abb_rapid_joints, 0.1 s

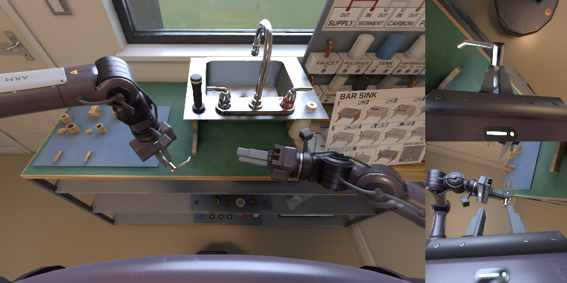R joints -19 74 -8 134 -15 22 125, 385 -79 245, 31 94 -16, 24 -24 -94, 39. L joints 103 47 -108 112 -71 15 18, 418 142 157, -11 -19 -98, -67 74 -7, 7. Torso joints 764. Base. Head 0 53. Camera 129 0 647, 60 0 -80, 0 -100 0
T_ROB_R: MoveAbsJ [-19.0,74.5,-8.0,133.8,-15.2,22.0,124.7], vmax, fine, tool0;
T_ROB_R: g_MoveTo 38.9;
T_ROB_L: MoveAbsJ [103.4,46.6,-108.3,112.4,-71.2,15.5,18.1], vmax, fine, tool0;
T_ROB_L: g_MoveTo 7.4;
Set_torso [764.1];
Set_base [0.0,0.0,0.0];
Set_head [0.0,53.0];

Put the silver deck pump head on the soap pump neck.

T_ROB_R: MoveAbsJ [-19.0,74.4,-8.1,133.8,-15.3,22.0,124.7], vmax, fine, tool0;
T_ROB_L: MoveAbsJ [102.9,46.9,-106.2,114.6,-70.5,14.4,30.0], vmax, fine, tool0;
T_ROB_L: g_MoveTo 0.0;
